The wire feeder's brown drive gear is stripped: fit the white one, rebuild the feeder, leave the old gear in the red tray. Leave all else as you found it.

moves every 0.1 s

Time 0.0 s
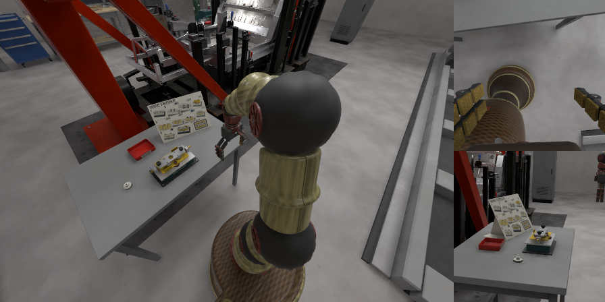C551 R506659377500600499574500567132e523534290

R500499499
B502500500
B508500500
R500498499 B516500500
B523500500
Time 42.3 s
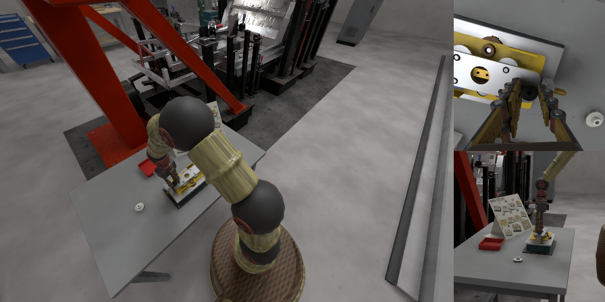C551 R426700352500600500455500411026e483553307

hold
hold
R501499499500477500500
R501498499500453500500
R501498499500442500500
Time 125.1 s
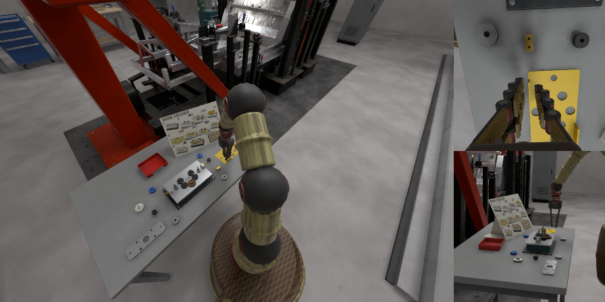C551 R499711408500600500428500570017e513563339

R458466459
R454472457
R452477455
R451481454
R451485452
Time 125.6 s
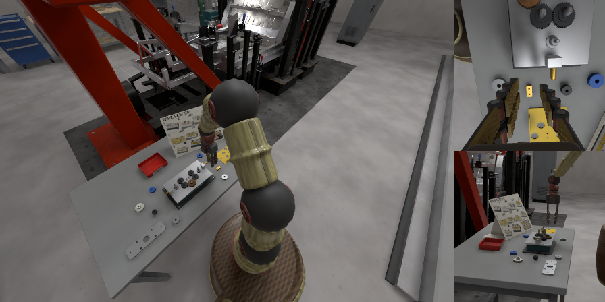C551 R474696385501600500428501570033e506551321

R451488452
R452492453
R453495455499499501500
R459501461
R469508470
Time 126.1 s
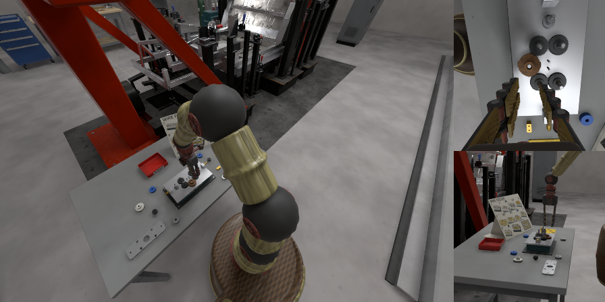C551 R452694363501600500428501569033e498548309

R482514481
R493517492
R500513498
R501506500
R501500500
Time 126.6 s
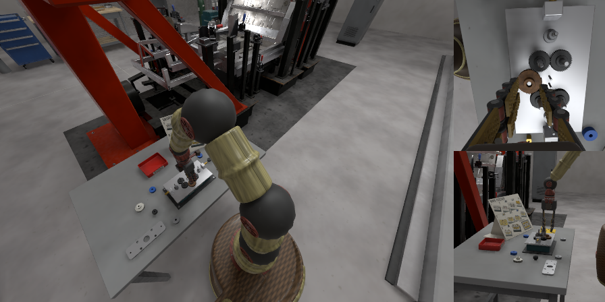C551 R449701360501600499428501569033e493551310

hold
hold
R501502500
R501507500500501501500
R501511499
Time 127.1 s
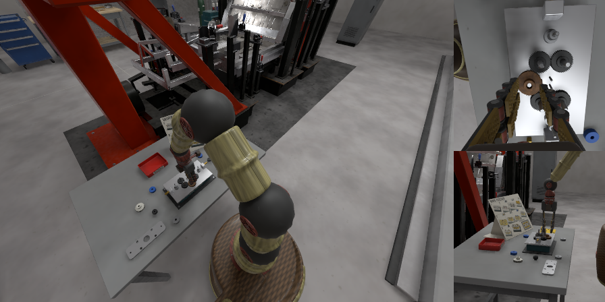C551 R448703360500600499428500570033e493551311

R501512499
R502511499
R502510499
R501506500
R501503500500500500479
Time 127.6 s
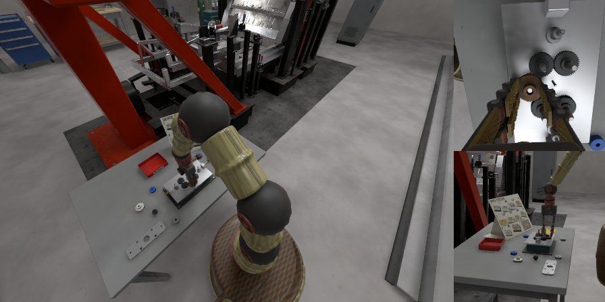C551 R448708359500600499429500570033e490554313

R501501500
hold
hold
hold
hold
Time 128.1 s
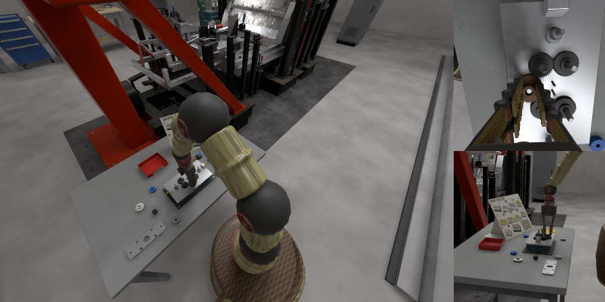C551 R448709360500600499429500570020e490555314

hold
R502498500500500500491
R502497500
R502492499
R502485499
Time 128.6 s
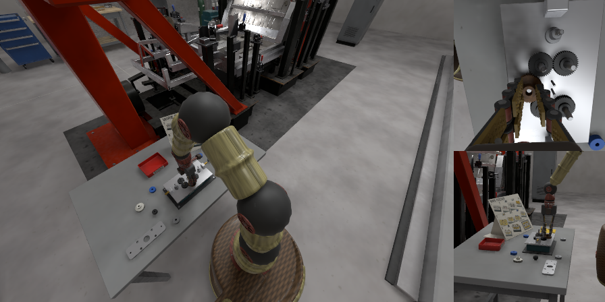C551 R449708359500600499429500570019e491554313

R502473499
R502465500
R499464501
R493470505500501500500
R479481512500504500500
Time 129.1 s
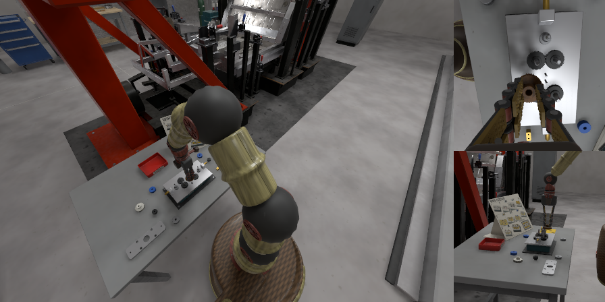C551 R446692361500600500429500571019e495548307

R465491520500507500500
R452499527500510500500
R447503530500511500500
R445505530500511501500
R446507529501512501500
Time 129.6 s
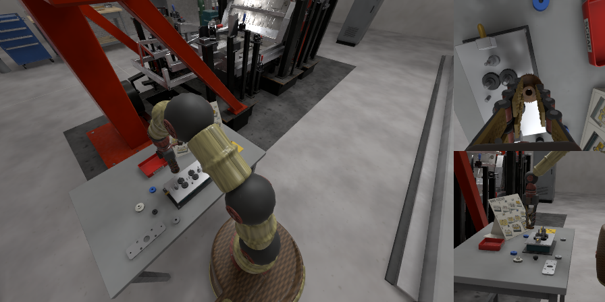C551 R421693374501600499443502582019e482557316

R447508529501512502500
R447510529501512502500
R447512529501512502500
R447514529501512501500
R448516529501512501500
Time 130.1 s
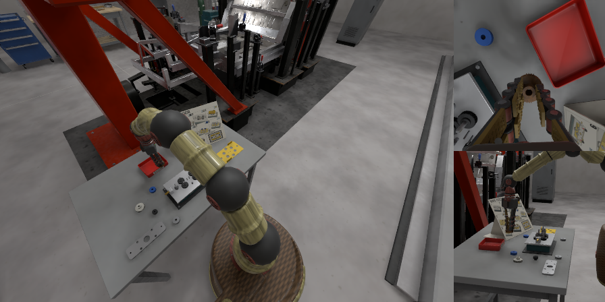C551 R396699388501600499460501592019e463576328

R450518528501512501500
R457519524501511502500
R467519519501510502500
R480516512501508502500
R490512507501506502500
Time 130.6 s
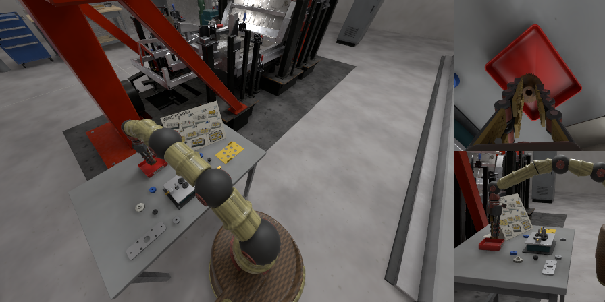C551 R376710398501600499478501597019e451600336

R497505502
R501500501
R502498500500500500500
hold
hold
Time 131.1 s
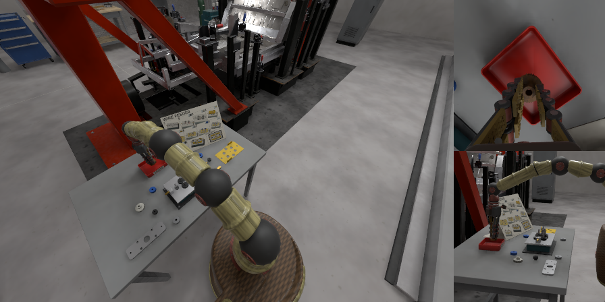C551 R374712399500600500480500598019e450602337

R501503500
R501509499
R502516499
R502518499
R502516500
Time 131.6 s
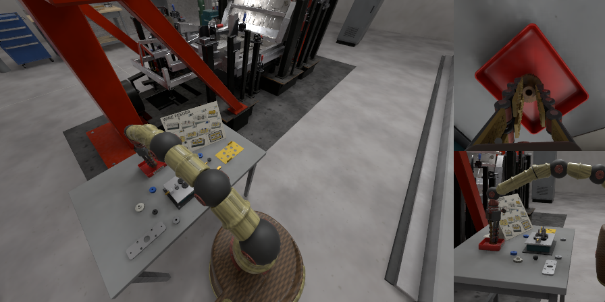C551 R374718399501600499480501598019e449606337

R501511500
R502508499
R502505499
R502502499
R501500500
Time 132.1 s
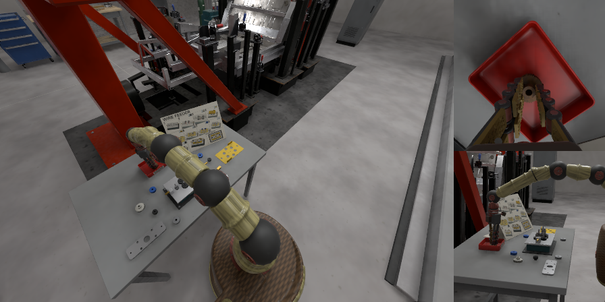C551 R374723399500600500480501598019e448609338

hold
hold
hold
R502499499500500500514
R502499499500500500513
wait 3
